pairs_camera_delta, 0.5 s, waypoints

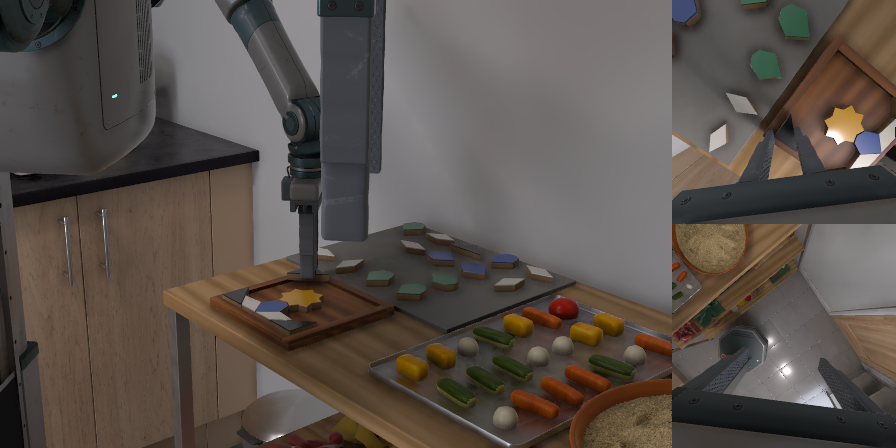R 11 -25 571, -1 95 32, -10 31 -94, 128. L -47 74 1647, -1 95 31, -10 31 -95, 36. Base. Camera 1487, 1 -95 -32

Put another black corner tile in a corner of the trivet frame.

R: position x=+0 y=+0 z=+1 rotation rx=+0.1 ry=+0.0 rz=+0.0 | L: position x=+0 y=+5 z=+2 grip=-4 | base forward=-1 left=+0 turn_left=+0.0
